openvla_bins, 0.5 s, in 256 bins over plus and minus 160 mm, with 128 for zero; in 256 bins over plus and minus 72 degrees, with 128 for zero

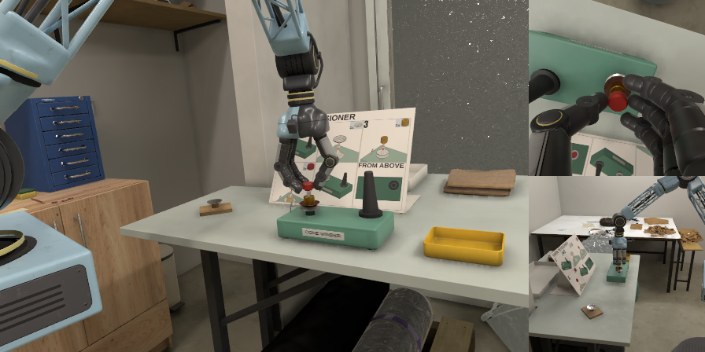R 102 12 888, 11 98 19, -92 2 39, 25, tips 0 -24 176, 30 16 176, 0 25 179, -30 17 176. Camera 321, -10 -98 -19

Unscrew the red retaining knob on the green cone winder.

127 128 128 137 204 143 64 128 121 128 128 136 130 128 132 128 128 136 130
